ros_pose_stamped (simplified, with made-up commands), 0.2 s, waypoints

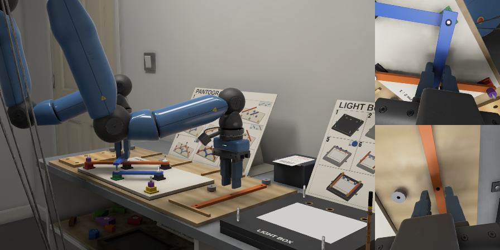R 460 -401 886, 0 0 -100, 1 -100 0, 28. L 361 -10 914, 0 0 -100, -69 73 0, 17. Base. Camera -429 -1256 1248, 64 75 -16, 76 -65 -1
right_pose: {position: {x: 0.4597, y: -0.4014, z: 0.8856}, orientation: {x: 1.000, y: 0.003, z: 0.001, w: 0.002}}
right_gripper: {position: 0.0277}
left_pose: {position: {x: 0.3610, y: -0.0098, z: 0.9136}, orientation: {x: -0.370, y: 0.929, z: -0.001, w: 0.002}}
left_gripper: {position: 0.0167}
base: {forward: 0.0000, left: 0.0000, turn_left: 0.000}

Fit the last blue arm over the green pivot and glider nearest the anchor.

left_pose: {position: {x: 0.3607, y: -0.0094, z: 0.9082}, orientation: {x: -0.370, y: 0.929, z: -0.001, w: 0.002}}
left_gripper: {position: 0.0000}
base: {forward: 0.0001, left: 0.0000, turn_left: 0.000}
